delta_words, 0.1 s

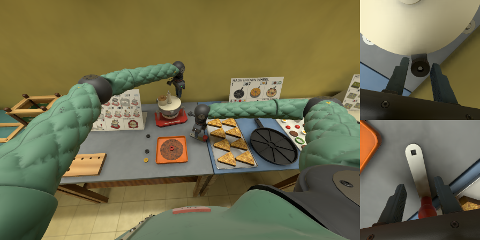R 124 679 486, 0 100 0, 52 0 86, 45. L -12 568 780, 0 100 0, -48 0 88, 34. Base. Head -14 47. Camera 738, 0 74 67, 100 0 0

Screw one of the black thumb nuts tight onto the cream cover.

R right 0 L near 1 ccw 20 close 34 B500500500
